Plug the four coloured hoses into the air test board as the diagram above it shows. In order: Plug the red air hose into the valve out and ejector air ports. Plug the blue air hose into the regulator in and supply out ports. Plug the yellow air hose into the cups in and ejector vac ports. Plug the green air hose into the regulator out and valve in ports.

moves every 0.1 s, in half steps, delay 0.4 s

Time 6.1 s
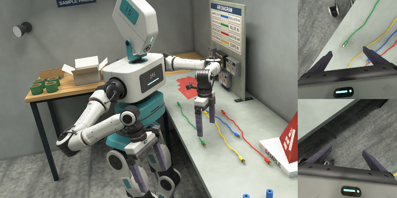C523 R487678471522597486446500416128e403644497 L549678557500600500555500584128e571624625

B500500573
B500500570
R500498500 B500500564
B500500557
B500500548
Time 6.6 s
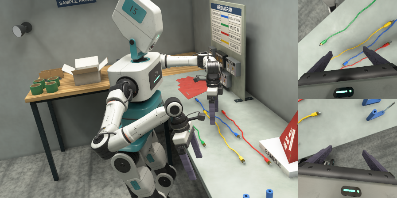C523 R528678485524597493471500404128e440644486 L563679585500600500529500596128e566624656

R498500500 B500500538
R498500498 L500500498 B500500527
B500500515
R498500498 L501498496
hold
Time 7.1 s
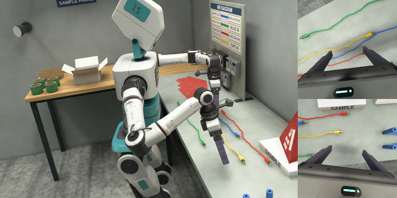C523 R557678504525597498493500400128e472644486 L569678609500600500507500600128e554624680

L498500500
hold
hold
hold
R510502500498508498460e501486496 L503502505502508502460
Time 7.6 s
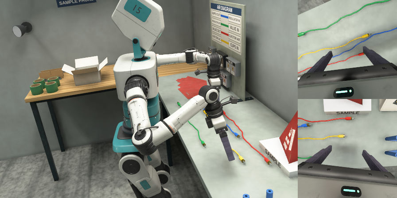C523 R561678507526597499497500400128e479644486 L569678612500600500503500600128e551624685

R520502499497516495460e507476495 L506504511503518505460
R529504498495526493460e518482499 L509506518507526507460
R535506497493532491460e529506506 L513506522509532509500
R539506498491534491460e540524514 L515506524509534509460e501480496
R540506500491534491460e548532519 L515506524507534509460e501476496
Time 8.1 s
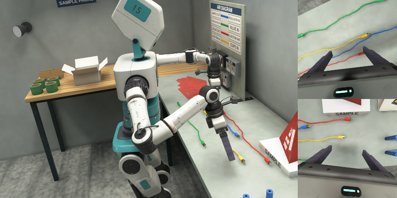C523 R562678507527596497493499400128e479643486 L569679613499600501508499600128e551624685

R540506500491534491460e547528521 L513506524507536509460e497486491
R538506500491536491476e548514519 L513506522509536509460e498486488
R538506500492536489500e544506517 L515506520509536507460e500478484
R538506500492534489500e544502517 L513506520509536507500e500486484
R538504502493534491500e546496519 L513506518509534509500e499496482
